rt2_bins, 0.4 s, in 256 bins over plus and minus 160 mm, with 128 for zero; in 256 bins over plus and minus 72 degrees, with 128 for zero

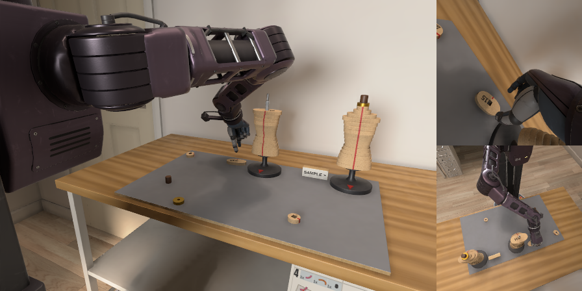R 626 -140 72, 2 -17 -98, 99 13 0, 29, tips 13 11 104, 13 68 105, 5 37 62, -8 34 55, -18 33 50. Base. Camera -207 -421 360, 87 37 -31, 39 -92 -1

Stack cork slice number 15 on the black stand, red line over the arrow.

0 128 130 96 128 128 128 191 128 133 128 128 124 128 128 128 128 128 128 128 128 128 128 128 128 128
